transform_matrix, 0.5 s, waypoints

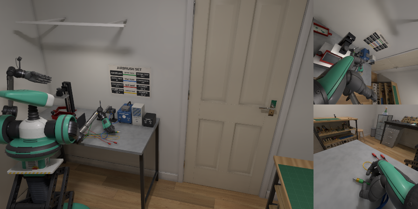R 508 -428 23, 12 -53 -84, -98 -21 0, 14, tips 17 26 106, 17 67 108, 6 44 75, -10 40 66, -22 39 59. L 403 31 548, -24 -96 -15, -89 16 43, 96, tips 15 12 123, 21 -106 124, 4 -106 125, -13 -107 122, -28 -104 102. Base. Camera -1251 -783 1097, 91 -1 -42, -1 -100 0
right matrix: 0.179 -0.977 0.118 0.508 -0.821 -0.214 -0.529 -0.428 0.542 -0.002 -0.840 0.023; gripper: 0.014; thumb: 0.017 0.026 0.106; index: 0.017 0.067 0.108; middle: 0.006 0.044 0.075; ring: -0.010 0.040 0.066; little: -0.022 0.039 0.059
left matrix: 0.389 -0.888 -0.245 0.403 -0.241 0.158 -0.958 0.031 0.889 0.431 -0.152 0.548; gripper: 0.096; thumb: 0.015 0.012 0.123; index: 0.021 -0.106 0.124; middle: 0.004 -0.106 0.125; ring: -0.013 -0.107 0.122; little: -0.028 -0.104 0.102
base: 0.000 0.000 0.000

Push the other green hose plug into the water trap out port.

right matrix: 0.179 -0.977 0.118 0.514 -0.821 -0.214 -0.529 -0.445 0.542 -0.002 -0.841 0.008; middle: 0.006 0.044 0.074; little: -0.021 0.039 0.059
